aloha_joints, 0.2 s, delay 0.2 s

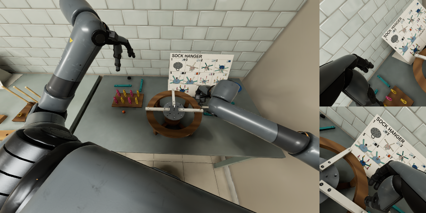R joints 50 53 -65 119 33 -66 62, 559 -51 965, 3 1 -100, 94 33 3, 26, tips 17 26 123, 25 68 125, 6 68 125, -13 40 66. L joints 16 58 12 132 58 -101 32, 499 339 1159, 1 0 -100, -100 1 -1, 96, tips 17 13 122, 29 -106 123, 6 -107 125, -13 -40 67. Torso joints 701. Base. Camera 118 25 1445, 55 20 -81, 35 -94 0
[0.276, 1.008, 0.216, 2.300, 1.004, -1.767, 0.563, 1.00, 0.017, 0.013, 0.122, 0.029, -0.106, 0.123, 0.006, -0.107, 0.125, -0.013, -0.040, 0.067, 0.879, 0.932, -1.141, 2.078, 0.581, -1.145, 1.085, 0.27, 0.017, 0.026, 0.123, 0.025, 0.068, 0.125, 0.006, 0.068, 0.125, -0.013, 0.040, 0.066, 0.701, 0.000, 0.000, 0.000]

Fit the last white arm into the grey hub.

[0.275, 1.008, 0.215, 2.300, 1.004, -1.767, 0.563, 1.00, 0.017, 0.013, 0.122, 0.029, -0.106, 0.124, 0.006, -0.107, 0.125, -0.013, -0.040, 0.067, 0.853, 0.939, -1.125, 1.803, 0.653, -0.913, 0.904, 0.27, 0.017, 0.026, 0.124, 0.025, 0.068, 0.125, 0.006, 0.069, 0.125, -0.013, 0.040, 0.066, 0.701, 0.000, 0.000, 0.000]
